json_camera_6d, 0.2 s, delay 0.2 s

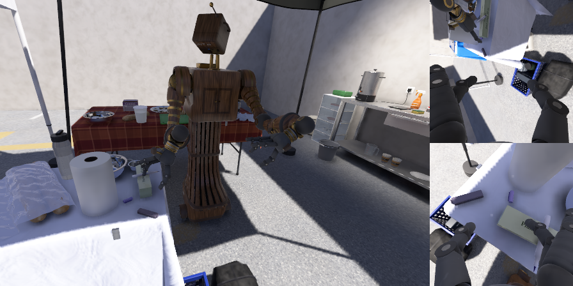R -272 156 851, -51 86 -7, -79 -43 43, 91, tips 0 -58 146, 23 103 129, 0 51 147, -23 102 129. L 184 60 834, -81 57 11, 51 60 61, 92, tips 0 58 145, 23 -99 133, 0 -52 147, -23 -102 129. Camera 581, 6 -92 -39
{"right": {"position": [-0.272, 0.156, 0.851], "rotation": [-0.343, -0.272, -0.899, -0.790, -0.435, 0.433], "gripper": 0.091, "thumb": [0.000, -0.058, 0.146], "index": [0.023, 0.103, 0.129], "middle": [0.000, 0.051, 0.147], "ring": [-0.023, 0.102, 0.129]}, "left": {"position": [0.184, 0.060, 0.834], "rotation": [-0.284, -0.554, 0.782, 0.510, 0.603, 0.613], "gripper": 0.092, "thumb": [0.000, 0.058, 0.145], "index": [0.023, -0.099, 0.133], "middle": [0.000, -0.052, 0.147], "ring": [-0.023, -0.102, 0.129]}}

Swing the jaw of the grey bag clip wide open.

{"right": {"position": [-0.262, 0.194, 0.796], "rotation": [0.089, -0.008, -0.996, -0.950, -0.303, -0.083], "gripper": 0.063, "thumb": [0.000, -0.046, 0.146], "index": [0.023, 0.103, 0.129], "middle": [0.000, 0.033, 0.147], "ring": [-0.023, 0.102, 0.129]}, "left": {"position": [0.184, 0.060, 0.834], "rotation": [-0.286, -0.554, 0.782, 0.510, 0.603, 0.614], "gripper": 0.063, "thumb": [0.000, 0.046, 0.145], "index": [0.023, -0.103, 0.128], "middle": [0.000, -0.033, 0.147], "ring": [-0.023, -0.102, 0.129]}}
